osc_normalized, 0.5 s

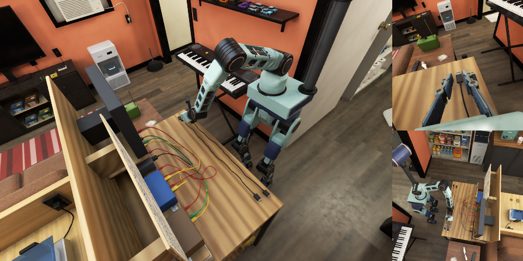R 430 -328 51, -1 -76 -65, -100 2 0, 29. Base. Camera 800 487 889, -32 -58 -74, -80 59 -11

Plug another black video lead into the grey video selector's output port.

[0.002, -0.014, -0.148, 0.000, -0.001, 0.012, 0.58, 0.000, 0.000, 0.000]
